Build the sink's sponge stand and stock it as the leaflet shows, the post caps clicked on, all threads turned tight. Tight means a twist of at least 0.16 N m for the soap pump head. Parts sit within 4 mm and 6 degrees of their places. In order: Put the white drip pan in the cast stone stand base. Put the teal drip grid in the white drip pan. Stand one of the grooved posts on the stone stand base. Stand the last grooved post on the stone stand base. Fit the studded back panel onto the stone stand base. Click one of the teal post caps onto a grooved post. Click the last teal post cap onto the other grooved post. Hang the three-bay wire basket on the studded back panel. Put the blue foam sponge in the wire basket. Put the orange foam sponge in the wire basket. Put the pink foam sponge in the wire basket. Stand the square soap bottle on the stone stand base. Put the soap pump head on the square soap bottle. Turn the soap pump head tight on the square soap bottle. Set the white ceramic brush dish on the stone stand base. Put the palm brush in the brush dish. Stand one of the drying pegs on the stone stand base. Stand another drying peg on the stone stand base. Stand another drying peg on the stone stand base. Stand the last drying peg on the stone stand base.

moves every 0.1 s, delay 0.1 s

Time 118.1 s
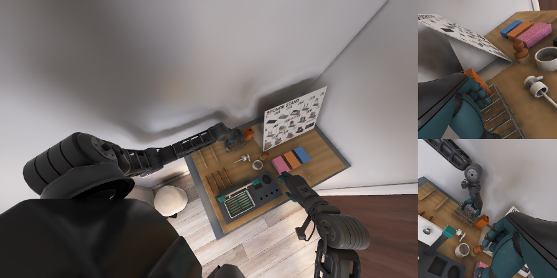C567 R574650261514599509473495596035t515522624i524571625m506572625r490540566e563633150 L538707333500600500409500459053t515487624i523419626m506419625r490460566e434649285

L500506499
hold
Lt500493500i500506500m500506500
Lt500487500i500512500m500512500
Lt500487500i500512500m500512500
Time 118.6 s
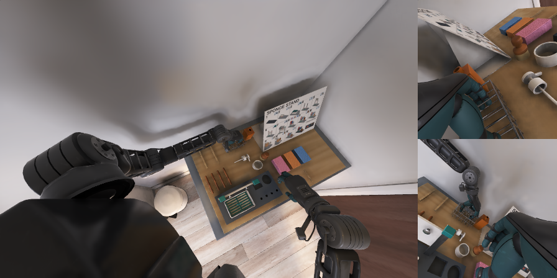C567 R574650261514599509473495596035t515522624i524571625m506572625r490540566e563633150 L538710332500600500409500459046t515484624i523423626m506422625r490460566e435649285

Lt500489500i500509500m500512500
Lt500497500i500507500m500505500
Lt500500499i500503499m500500499
Lt501495498i500505498m500500499r500500499
Lt501488497i499506498m500503498r500500497
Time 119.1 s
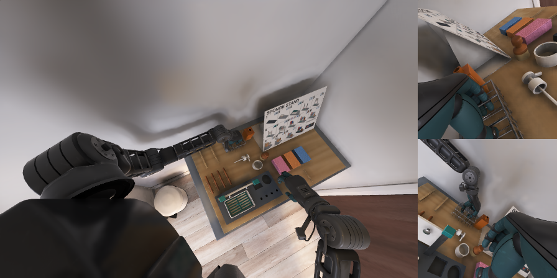C567 R574650261514599509473495596035t515522624i524571625m506572625r490540566e563633150 L538710332500600500409500459028t515476624i524433626m506434625r490460566e435649285

Lt501486497i499506499m500505499
Li499506499m500504499r500500497
Lt502490498i499508498r500500497
Li499510498
Li499509498r500500497
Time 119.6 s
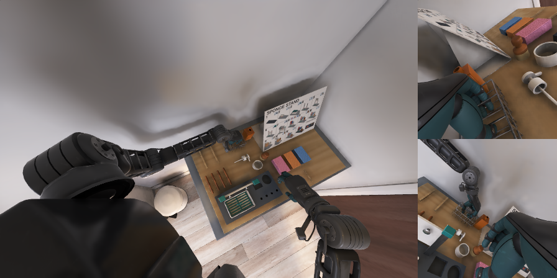C567 R574650261514599509473495596035t515522624i524571625m506572625r490540566e563633150 L538710332500600500409500459020t515471623i524433625m506438624r490460561e435649285

L500497500
L500484500r500499497
L500469500499501500500
L501460494497501498500e495501499
L502458485494501496500t503490498r500499499
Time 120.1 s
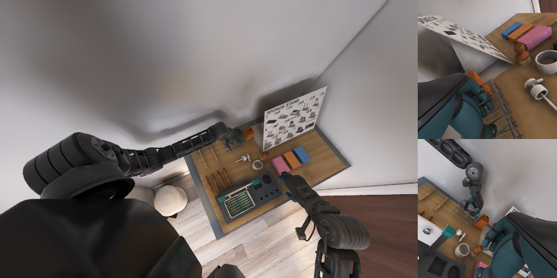C567 R574650261514599509473495596035t515522624i524571625m506572625r490540566e563633150 L538701332500600499409500459021t515471623i524433625m506438624r490459557e434649285

L503458474490503495500
L505456469488506495500
L507455465489508497500m500501499r500499499
L508455463492509500500
L508456462495511503500
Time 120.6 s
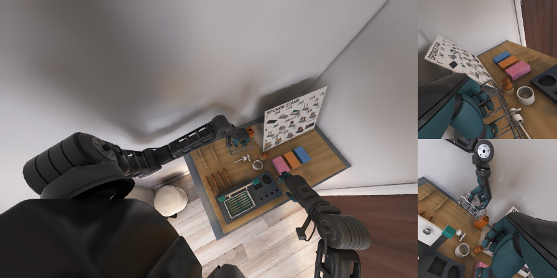C567 R574650260514599509473495596035t515522624i524571625m506572625r490540566e563633150 L540678316506598482405500468020t516471624i524433625m506439623r490457556e432649284

L506456461497512506500
L503457459500513507500e518493520
L500460456503513508500e518492522
L497466453507513508500
L497472447510513505500
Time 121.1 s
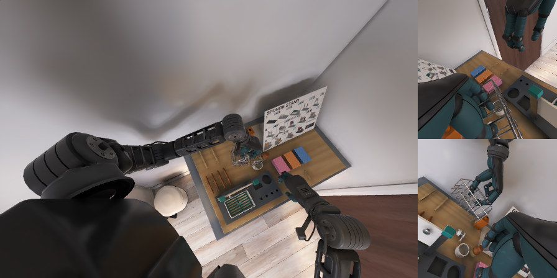C567 R574650261514599509473495596035t515522624i524571625m506572625r490540566e563633150 L541656294491598483401489489020t516471624i524433625m506439623r490457556e441647291

L497482442514513501500
L498490440516513498500e511498501
L500498439513510495500e508498503
L502504441508507492500e504501495
L501511442503505491500
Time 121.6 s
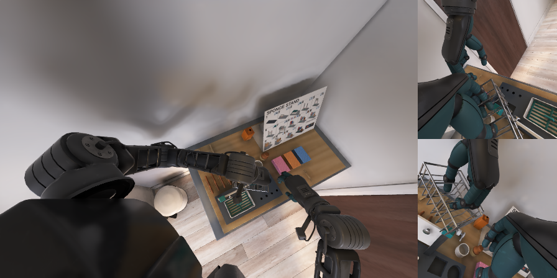C567 R574650261514599509473495596035t515522624i524571625m506572625r490540566e563633150 L540650268491599507401490506020t516471624i524433625m506439623r490457556e448646292

L499516444498503491500
L496523448494499492500
L492529452492497493500
L485533458491495496500
L477535463492494499500
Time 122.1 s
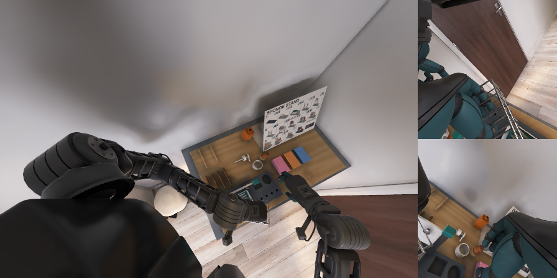C567 R574650260514599509473495596035t515522624i524571625m506572625r490540566e563633150 L539662237507600503400506507020t516471624i524433625m506439623r490457556e441650281

L469532465494492501500
L463527465496490502500
L459517465498489502500
L458508466499490502500e463495469
L464502471499492501500
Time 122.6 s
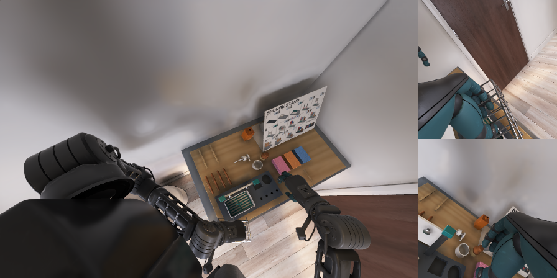C567 R574650261514599509473495596035t515522624i524571625m506572625r490540566e563633150 L521675218505600496401504490020t516471624i524433625m506439623r490457556e423650269

L472499479499494501500
L485499490500496501500
hold
L500500500500500500500
hold
